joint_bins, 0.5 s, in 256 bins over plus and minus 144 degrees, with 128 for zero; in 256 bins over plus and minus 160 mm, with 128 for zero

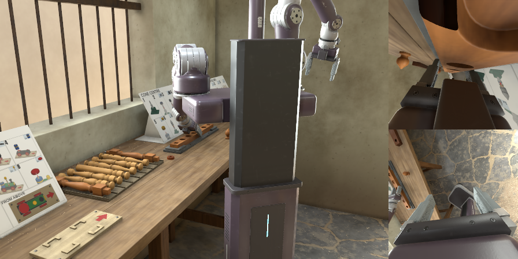R joints 76 -8 6 138 23 40 134, 176 -405 1212, 27 -1 -96, -71 -68 -19, 94. L joints -6 84 27 36 113 28 42, 658 33 858, 58 -49 -65, 64 77 -1, 66. Torso joints 863. Base. Camera -1155 486 1378, 94 -23 -26, -25 -97 -1

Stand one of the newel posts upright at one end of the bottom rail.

128 128 128 128 128 128 128 255 134 112 136 142 118 134 125 179 128 128 128 128
